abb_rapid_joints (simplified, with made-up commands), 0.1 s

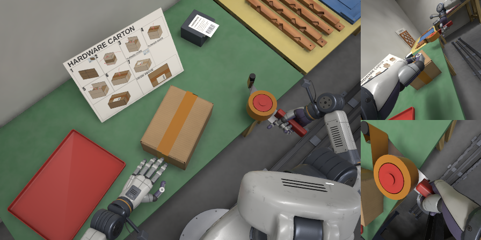R joints -29 25 41 110 75 -97 64, 282 -377 891, 8 94 -33, 30 -34 -89, 0, tips 25 74 94, 22 83 128, 6 37 68, -10 32 65, -15 28 91. L joints 47 74 -86 131 73 -13 -19, 354 125 945, 14 -34 -93, -35 86 -36, 34, tips 55 -92 66, 26 -137 105, 5 -145 109, -17 -133 108, -41 -114 95. Torso joints 780. Base. Camera 129 153 2030, 31 -21 -93, -57 -82 0
T_ROB_R: MoveAbsJ [-29.4,25.5,40.9,110.4,74.9,-97.3,64.3], v10, fine, tool0;
T_ROB_R: g_MoveTo 0.0;
T_ROB_R: Set_thumb [25.4,73.8,93.7];
T_ROB_R: Set_index [21.8,82.9,127.6];
T_ROB_R: Set_middle [5.7,36.8,68.0];
T_ROB_R: Set_ring [-9.9,31.9,64.7];
T_ROB_R: Set_little [-14.7,27.8,90.9];
T_ROB_L: MoveAbsJ [47.0,73.9,-85.8,131.4,72.6,-13.5,-19.2], v10, fine, tool0;
T_ROB_L: g_MoveTo 33.9;
T_ROB_L: Set_thumb [55.4,-92.2,65.6];
T_ROB_L: Set_index [26.0,-136.8,104.7];
T_ROB_L: Set_middle [4.6,-145.4,109.4];
T_ROB_L: Set_ring [-17.1,-133.0,108.2];
T_ROB_L: Set_little [-40.7,-114.1,94.6];
Set_torso [779.9];
Set_base [0.0,0.0,0.0];

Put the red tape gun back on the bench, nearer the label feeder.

T_ROB_R: MoveAbsJ [-29.7,25.1,41.2,111.2,74.8,-96.9,64.1], v300, fine, tool0;
T_ROB_R: Set_thumb [26.1,86.7,78.9];
T_ROB_R: Set_index [21.3,70.1,127.6];
T_ROB_R: Set_middle [5.9,38.4,60.3];
T_ROB_R: Set_ring [-10.2,32.4,62.6];
T_ROB_R: Set_little [-12.1,26.6,88.8];
T_ROB_L: MoveAbsJ [47.4,74.2,-86.3,131.3,74.3,-13.1,-20.9], v150, fine, tool0;
T_ROB_L: g_MoveTo 33.8;
T_ROB_L: Set_thumb [56.2,-91.8,65.2];
T_ROB_L: Set_index [26.2,-137.3,104.0];
T_ROB_L: Set_middle [5.2,-145.6,109.1];
T_ROB_L: Set_ring [-17.2,-132.9,108.3];
T_ROB_L: Set_little [-40.8,-114.1,94.7];
Set_base [6.2,-49.8,3.7];
